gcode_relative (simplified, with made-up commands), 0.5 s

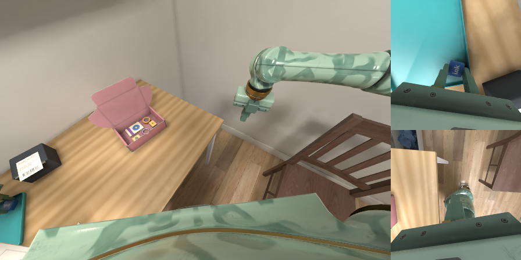R 428 -227 211, 1 0 -100, -39 -92 0, 0. L 251 707 29, -1 21 -98, 100 6 0, 33. Base. Head -6 57. Camera 136 -8 602, 55 -6 -83, -11 -99 0

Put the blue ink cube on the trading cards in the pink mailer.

T1 G91 G1 X0.0 Y0.0 Z0.0 A0.0 B0.0 C0.0 S0.4
T2 G91 G1 X15.0 Y-30.7 Z80.1 A0.2 B-0.1 C-3.4 S24.7
